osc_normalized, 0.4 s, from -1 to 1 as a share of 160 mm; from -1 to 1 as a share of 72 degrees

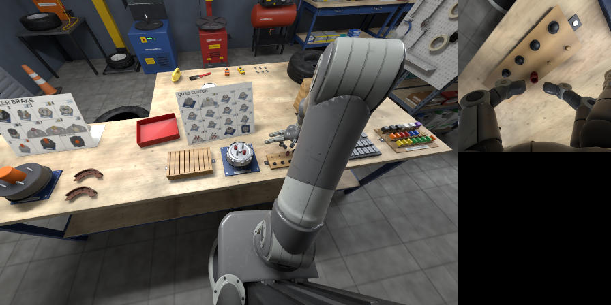R 498 -192 60, -1 0 -100, 61 79 0, 28, tips 0 -27 158, 30 124 157, 0 25 160, -30 125 156. Camera 12 154 746, 58 -2 -82, -4 -100 0

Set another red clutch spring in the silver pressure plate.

[0.008, -0.002, -0.152, -0.004, -0.011, 0.001, 0.63, 0.000, 0.000, 0.000, 0.000, 0.000, 0.000, 0.000, 0.000, 0.000, 0.000, 0.000, 0.000]
